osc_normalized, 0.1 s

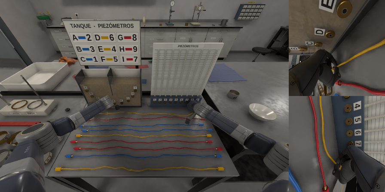R 648 -367 7, 25 -55 -79, 91 42 -1, 0, tips 18 37 106, 20 49 106, 6 43 68, -10 40 61, -21 40 55. L 615 365 6, -26 55 -79, -91 -41 1, 0, tips 17 -41 105, 19 -53 106, 6 -45 63, -11 -43 56, -22 -42 51. Base. Head 0 41. Camera 120 -1 621, 75 0 -66, 0 -100 0

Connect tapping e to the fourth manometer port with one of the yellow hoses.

[-0.010, 0.051, 0.041, 0.009, 0.041, 0.053, 0.99, -0.006, -0.025, 0.025, -0.006, 0.018, 0.019, 0.000, 0.000, -0.006, 0.000, 0.000, 0.000, 0.000, 0.003, -0.009, -0.002, -0.034, 0.034, -0.054, 0.035, -0.138, 1.00, -0.006, 0.014, 0.023, -0.007, -0.012, 0.016, 0.000, -0.007, -0.007, 0.000, 0.000, 0.000, -0.003, 0.000, -0.007, 0.000, 0.000, 0.000, 0.000, 0.000]
